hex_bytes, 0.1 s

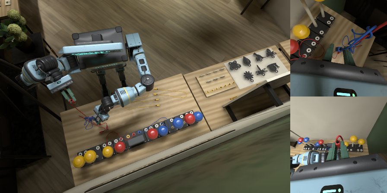R -342 798 271, 47 54 -70, -83 1 -56, 13. L -299 1169 238, -48 78 -41, -65 1 76, 31. Base. Camera 2208, 4 94 35, 100 -5 0

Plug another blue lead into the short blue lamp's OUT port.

800800800800800800FFF7FE804808800800800B8F800800800
